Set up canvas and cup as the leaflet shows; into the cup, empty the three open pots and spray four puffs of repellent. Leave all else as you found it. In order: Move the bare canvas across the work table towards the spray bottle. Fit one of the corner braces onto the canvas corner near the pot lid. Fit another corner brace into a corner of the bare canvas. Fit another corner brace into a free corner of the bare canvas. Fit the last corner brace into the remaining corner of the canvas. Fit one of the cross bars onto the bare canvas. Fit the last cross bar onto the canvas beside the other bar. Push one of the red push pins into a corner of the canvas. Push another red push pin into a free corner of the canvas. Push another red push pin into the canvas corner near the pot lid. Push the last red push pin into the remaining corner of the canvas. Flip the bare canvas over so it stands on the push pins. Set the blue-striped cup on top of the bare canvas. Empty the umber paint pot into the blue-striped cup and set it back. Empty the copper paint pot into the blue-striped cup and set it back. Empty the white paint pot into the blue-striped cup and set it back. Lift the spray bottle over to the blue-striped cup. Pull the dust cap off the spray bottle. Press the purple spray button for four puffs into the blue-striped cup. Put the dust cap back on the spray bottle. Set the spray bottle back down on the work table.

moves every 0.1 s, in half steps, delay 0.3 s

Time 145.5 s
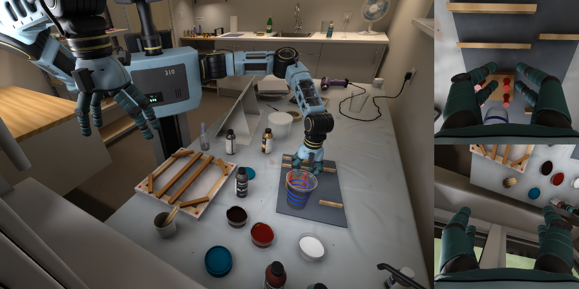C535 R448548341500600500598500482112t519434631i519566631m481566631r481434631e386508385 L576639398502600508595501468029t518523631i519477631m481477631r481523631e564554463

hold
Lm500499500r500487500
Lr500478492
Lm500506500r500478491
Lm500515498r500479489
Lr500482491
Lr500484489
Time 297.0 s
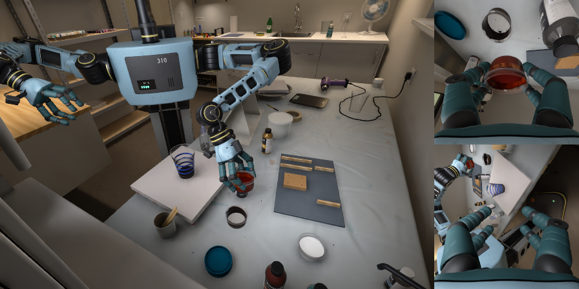C535 R379566402570571497429570503048t518468631i519532631m481532631r481468631e313529475 L509610363542582460556512582049t519532631i519467631m481467631r481532631e545540428

L387466568499508493500t500492499i500511498m500511498r500490498
L397478581508510500500e438490460
L404488591517510506500e448492467
L410496599521512510500e445478472
L411500604525512512500e442476475
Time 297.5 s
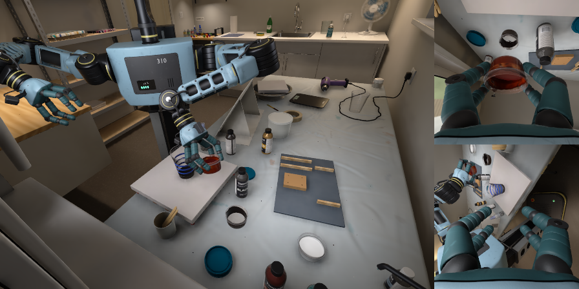C535 R379566402570571497429570503048t518468631i519532631m481532631r481468631e313530475 L485601374547574452561512579049t519532631i519467631m481467631r481532631e532537418

L412500602527514513500e435466479
L414502601527512513500e438478479
L421502594524512513500e441486482
L433502583521510510500e449502482
L448500564517508509500
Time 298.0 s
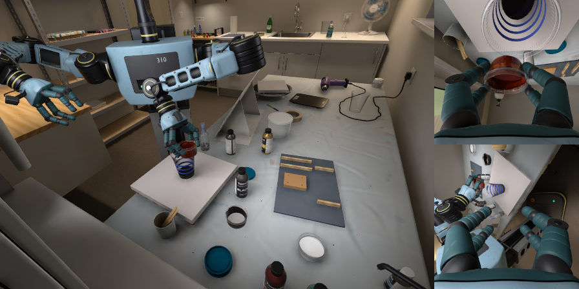C535 R379566402570571497429570503048t518468631i519532631m481532631r481468631e313529475 L466600394538584460567505574048t519531631i519467631m481468631r481531631e520533412

L463500548513506507500
L478500529
hold
L498500507
hold
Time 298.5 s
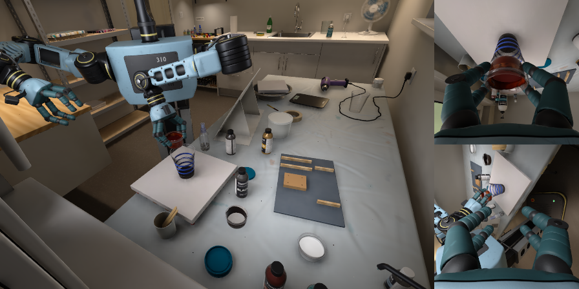C535 R379566402570571497429570503048t518468631i519532631m481532631r481468631e313528475 L454600408530590469571500570048t519531631i519467631m481468631r481531631e510532408

hold
hold
hold
hold
hold
